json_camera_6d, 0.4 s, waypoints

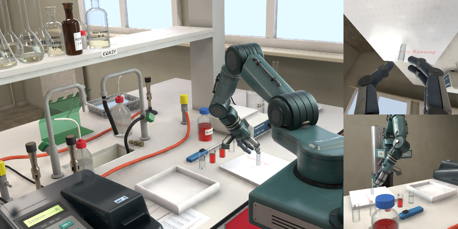R 296 128 1427, 59 70 40, -49 -8 87, 25, tips 0 -20 122, 10 19 123, -10 20 123. Camera 688, -5 -94 -33
{"arm": {"position": [0.296, 0.128, 1.427], "rotation": [-0.640, 0.706, -0.303, -0.494, -0.076, 0.866], "gripper": 0.025, "thumb": [0.000, -0.020, 0.122], "index": [0.010, 0.019, 0.123], "middle": [-0.010, 0.020, 0.123]}}

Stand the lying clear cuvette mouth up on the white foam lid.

{"arm": {"position": [0.279, 0.088, 1.408], "rotation": [-0.640, 0.706, -0.303, -0.493, -0.075, 0.867], "gripper": 0.025, "thumb": [0.000, -0.020, 0.122], "index": [0.010, 0.019, 0.123], "middle": [-0.010, 0.020, 0.123]}}
